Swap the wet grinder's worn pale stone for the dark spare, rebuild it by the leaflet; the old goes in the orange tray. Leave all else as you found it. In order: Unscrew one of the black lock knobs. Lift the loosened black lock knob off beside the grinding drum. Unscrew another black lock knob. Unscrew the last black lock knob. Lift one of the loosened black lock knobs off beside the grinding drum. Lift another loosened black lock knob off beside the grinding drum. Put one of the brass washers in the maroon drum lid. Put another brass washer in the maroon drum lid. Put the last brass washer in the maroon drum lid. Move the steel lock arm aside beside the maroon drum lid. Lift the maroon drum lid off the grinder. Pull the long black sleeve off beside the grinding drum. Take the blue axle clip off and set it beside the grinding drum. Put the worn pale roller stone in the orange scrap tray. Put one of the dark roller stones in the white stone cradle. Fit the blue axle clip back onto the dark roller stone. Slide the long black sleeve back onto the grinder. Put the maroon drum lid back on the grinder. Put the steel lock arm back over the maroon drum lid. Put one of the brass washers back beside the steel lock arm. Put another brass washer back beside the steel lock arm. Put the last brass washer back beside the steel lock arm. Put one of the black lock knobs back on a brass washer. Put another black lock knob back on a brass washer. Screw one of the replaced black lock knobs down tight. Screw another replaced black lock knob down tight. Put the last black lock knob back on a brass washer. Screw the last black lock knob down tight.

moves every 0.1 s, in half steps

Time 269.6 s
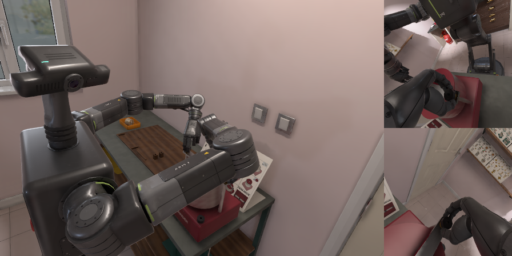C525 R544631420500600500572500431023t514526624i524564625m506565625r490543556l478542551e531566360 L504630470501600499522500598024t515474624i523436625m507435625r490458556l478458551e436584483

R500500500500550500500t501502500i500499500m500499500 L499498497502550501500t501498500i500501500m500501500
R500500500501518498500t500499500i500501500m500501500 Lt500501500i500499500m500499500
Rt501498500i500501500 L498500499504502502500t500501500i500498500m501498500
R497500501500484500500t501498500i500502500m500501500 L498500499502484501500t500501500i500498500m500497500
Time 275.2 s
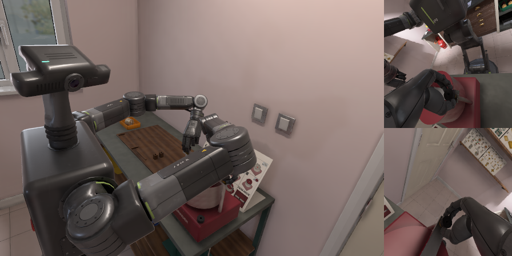C525 R543631420500600500565500424023t514527624i524566625m506565625r490543556l478542551e530565362 L504631470501600499531501595024t516473624i524435626m506435625r490457556l478458551e439585481

R499496502501522498500t500499500i500501500m500501500 L499496497504522502500t500501500i500499500m500499500
Rt501498500i500501500 Lt500501500i500498500m500498500
Rt501498500i500501500m500501500 Lt499502500i500498500m500498500
Rt501497500i500502500m500501500 Lt499502500i500498500m500498500
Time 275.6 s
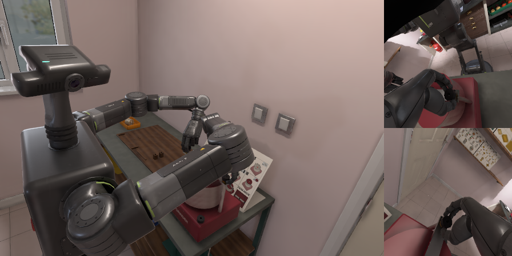C525 R543631420500600500561500421028t514525624i524568625m506568625r490543556l478542551e528565364 L504630470501600500535499594029t516476624i524432626m506432625r490457556l478458551e442584480

Rt501495500i500505500m500506500r500499502l500499501 Lt499506500i500493500m500494500r500501502l500501501
Rm500506500r500499504l500499503 Lt499504500m500495500r500502504l500501503
R499498497500476500500l501498506 L498498499500476500500i499496500r500503505l501502506
R499498497500432500500t501499501r500499506e511476461 L499498497500432500500r500502506e443500535
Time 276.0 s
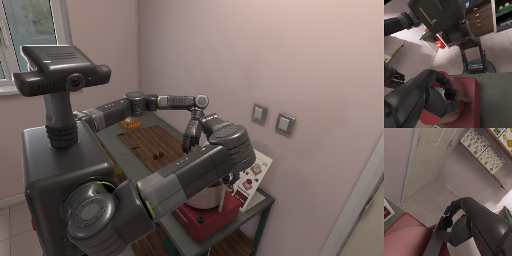C525 R543631420500600500567500426038t514521624i524573625m506573625r490541559l478540554e529565363 L505630470500600501528499596038t515480624i524426626m506427625r490459559l478460554e440584481

R499496497500402500500l500499502 L497498497500400500500r500500504l500501502
R497496497500392500500m500499500r500499505l500500502 L494496498498390499500r500499504l500500502e399494547
R497496497500390500500r500500502 L496496498499390497500r500500502
R500498496500392500500r500500502e529498408 L499496497501390498500r500500502l501501502
